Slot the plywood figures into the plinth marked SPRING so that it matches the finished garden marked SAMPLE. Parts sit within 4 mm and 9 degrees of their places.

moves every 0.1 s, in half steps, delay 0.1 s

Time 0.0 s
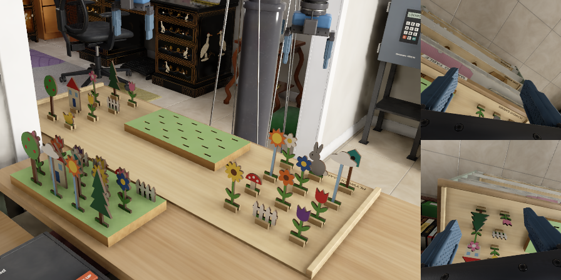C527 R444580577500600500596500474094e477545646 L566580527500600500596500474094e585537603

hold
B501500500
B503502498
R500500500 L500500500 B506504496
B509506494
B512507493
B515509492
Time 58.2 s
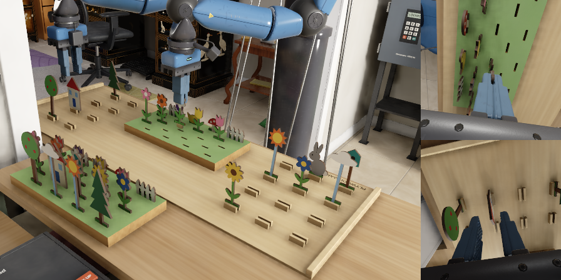C527 R407599538500600500562500579029e475546579 L485603505500600500438500421003e563548524

hold
hold
R498522502 L500504500
R498542502 L500508498
R500540500 L500510498
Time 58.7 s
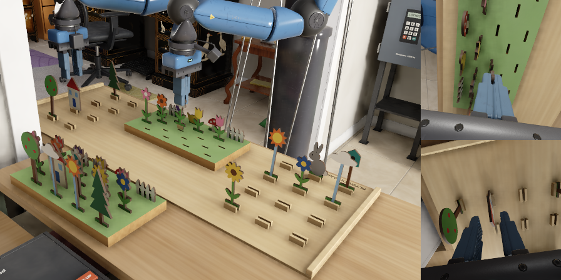C527 R407602538500600500562500579029e475546579 L486604505500600500438500421003e563548525

R502526498 L500510500
R502512500 L502508500
hold
hold
hold
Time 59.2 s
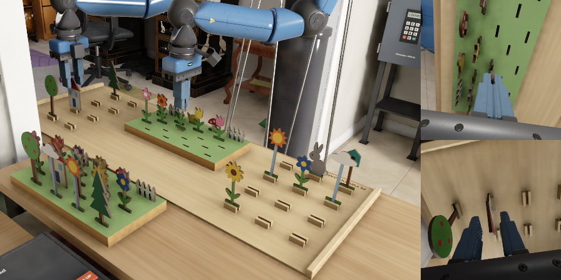C527 R407607538500600500562500579029e475546579 L486606504500600500438500421003e563548524

hold
L500506500500496500500
R500500500500500500471 L500510500500492500510
L500508500500492500509
hold
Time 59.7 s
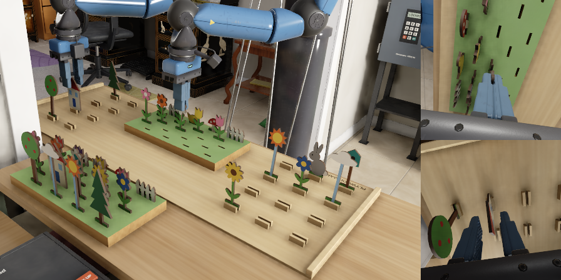C527 R407607538500600500562500579029e475546579 L486607504500600500441500419003e563548524

hold
hold
hold
R500496500 L500494500
R500478500 L500474500
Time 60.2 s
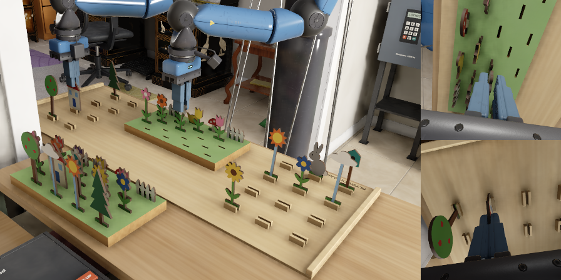C527 R407607538500600500562500579003e475546579 L486607504500600500442500418012e563548524

R502458498 L502452500500500500515
R516456488 L518450492500502500500
R530460476 L536458482
R546466464 L556468470
R558472456 L572476461
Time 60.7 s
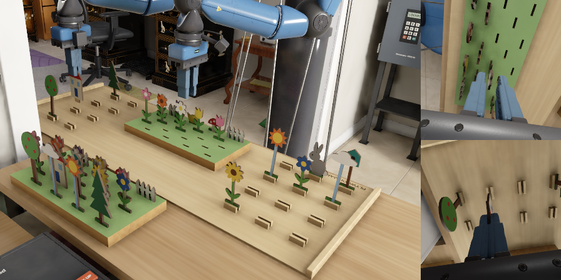C527 R411597534500600500562500579003e477546579 L491596502500600500441500419026e566549524

R570478450 L586484455500502500500
R578480443 L594490449
R584486439 L596496447
R588492439 L596500449500502498500
R590496441 L596504447
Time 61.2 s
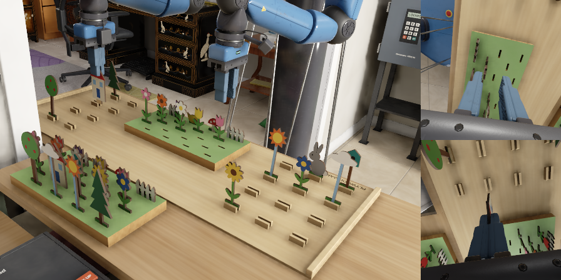C527 R432592519499600500561500579003e485548576 L515593488499600501441500420027e581552526

R592498443 L596508447
R592502447 L596510447
R590506453 L596512447498502498500
R584508461 L596516447
R580510471 L594518447
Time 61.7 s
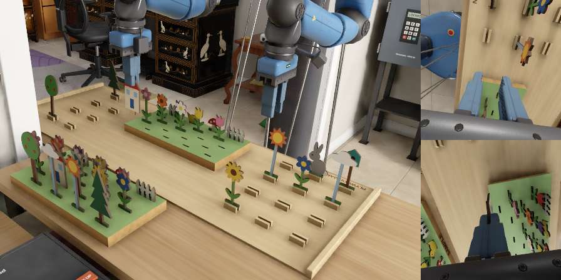C527 R457592505499600500562500579003e493549574 L542595474500600501439500420027e592553532

R572514483 L588518449498502500500
R562516496 L580520455
R550516506 L568520464500502498500
R536518514 L552518470
R520520510 L528516482
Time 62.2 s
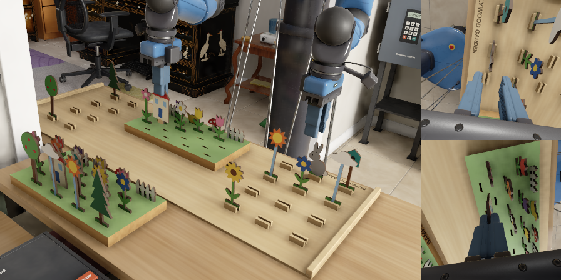C527 R474597503500600500561500579003e499550577 L563600462499600501438500421027e593553535

R506522504 L508514494
hold
R498504500 L500502500
hold
hold
